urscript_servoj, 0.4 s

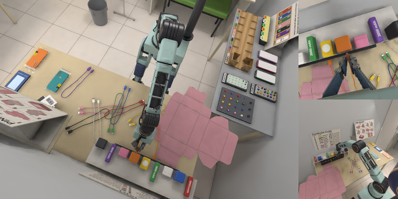R joints -13 47 -4 80 -4 33 15, 704 99 145, 34 -2 -94, -4 -100 1, 11. Torso joints 380. Base. Camera 819 102 1105, -38 -4 -92, -34 93 10
servoj([-0.2183, 0.8283, -0.0616, 1.3969, -0.0657, 0.5768, 0.2696])
rq_move(234)
set_torso([0.380])
set_base([0.000, 0.000, 0.0000])

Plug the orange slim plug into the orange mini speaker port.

servoj([-0.2122, 0.8550, -0.0581, 1.3467, -0.0638, 0.5993, 0.2641])
rq_move(255)
set_base([0.000, 0.000, 0.0002])
